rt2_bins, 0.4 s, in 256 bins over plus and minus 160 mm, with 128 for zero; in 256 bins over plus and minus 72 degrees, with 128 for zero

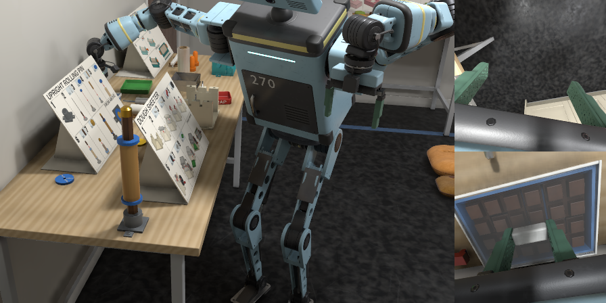R 156 -788 44, -1 0 -100, 90 43 -1, 43. L 462 388 364, 0 0 -100, 0 100 0, 110. Base. Camera 1661 790 887, -75 -48 -45, -54 84 3

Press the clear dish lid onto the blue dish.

0 128 128 150 128 128 128 96 128 128 128 128 128 128 0 128 128 128
